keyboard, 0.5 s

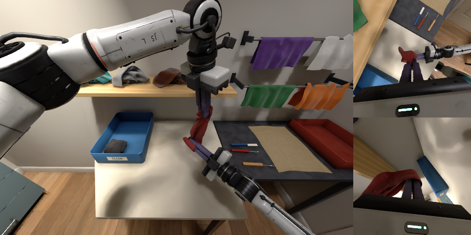R 71 433 367, -63 0 78, -49 78 -39, 4. L 95 240 338, 19 97 15, 61 1 -80, 6. Base. Head 0 38. Camera 577, 0 61 79, 100 0 0

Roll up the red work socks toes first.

R> r1 k27 j33 x1 L> a1 f14 w2 k1 j1 x2
